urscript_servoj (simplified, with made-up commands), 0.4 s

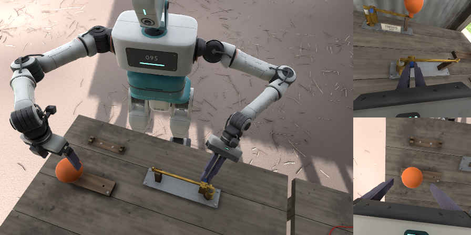R joints 95 40 -79 76 -90 104 -132, 546 -267 180, 0 0 -100, 20 98 0, 128. L joints 40 78 -48 122 -113 42 -136, 512 267 99, 63 -37 -68, -17 -92 34, 13. Torso joints 336. Base. Camera 862 163 972, -58 -4 -81, -12 99 4
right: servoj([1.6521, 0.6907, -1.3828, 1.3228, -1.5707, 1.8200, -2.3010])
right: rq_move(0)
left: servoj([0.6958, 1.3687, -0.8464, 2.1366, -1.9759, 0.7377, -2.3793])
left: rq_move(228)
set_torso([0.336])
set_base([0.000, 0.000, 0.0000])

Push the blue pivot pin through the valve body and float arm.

right: servoj([1.6063, 0.7041, -1.3945, 1.3470, -1.5906, 1.7729, -2.2957])
left: servoj([0.6946, 1.3672, -0.8467, 2.1361, -1.9808, 0.7352, -2.3770])
left: rq_move(255)
set_base([0.000, 0.000, -0.0001])
